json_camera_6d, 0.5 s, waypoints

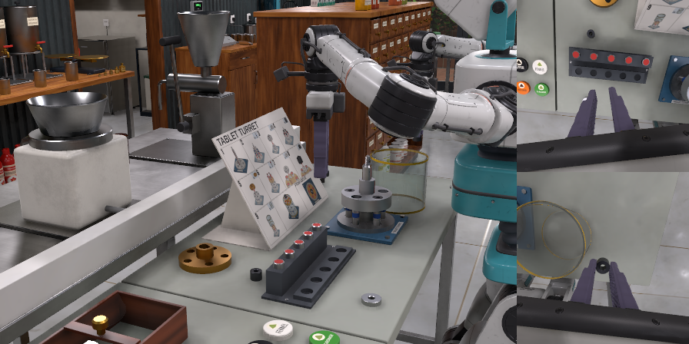R 466 -118 1813, 1 95 30, 46 -27 84, 24. L 128 -5 1270, 2 96 29, 20 -28 94, 23. Base. Camera 614, -2 -96 -29
{"right": {"position": [0.466, -0.118, 1.813], "rotation": [-0.886, -0.127, 0.445, 0.463, -0.273, 0.843], "gripper": 0.024}, "left": {"position": [0.128, -0.005, 1.270], "rotation": [-0.980, -0.041, 0.193, 0.197, -0.283, 0.939], "gripper": 0.023}, "base": [0.000, 0.000, 0.000]}

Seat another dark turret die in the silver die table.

{"right": {"position": [0.369, -0.074, 1.649], "rotation": [-0.901, -0.118, 0.419, 0.435, -0.268, 0.860], "gripper": 0.000}, "left": {"position": [0.128, -0.005, 1.269], "rotation": [-0.980, -0.041, 0.193, 0.197, -0.284, 0.938], "gripper": 0.023}, "base": [0.000, 0.000, 0.000]}
